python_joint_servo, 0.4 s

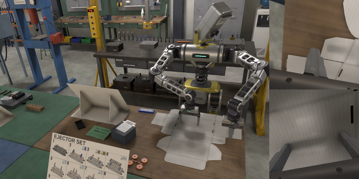R joints 76 13 -102 85 -102 74 -105, 422 -11 15, 0 0 -100, 1 -100 0, 107. L joints 95 33 -124 71 -75 62 -147, 534 250 52, 0 0 -100, 0 -100 0, 0. Torso joints 476. Base. Camera 1689 193 939, -81 -37 -46, -38 92 -8
right.servo_j([1.334, 0.234, -1.786, 1.492, -1.786, 1.289, -1.837])
right.gripper.move(0.107)
left.servo_j([1.650, 0.581, -2.161, 1.235, -1.305, 1.084, -2.574])
left.gripper.move(0.000)
torso.move(0.476)
base.move(0.000, 0.000, 0.000)

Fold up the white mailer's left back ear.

right.servo_j([1.326, 0.231, -1.798, 1.476, -1.787, 1.274, -1.844])
left.servo_j([1.548, 0.551, -2.125, 1.173, -1.349, 1.045, -2.575])
torso.move(0.474)
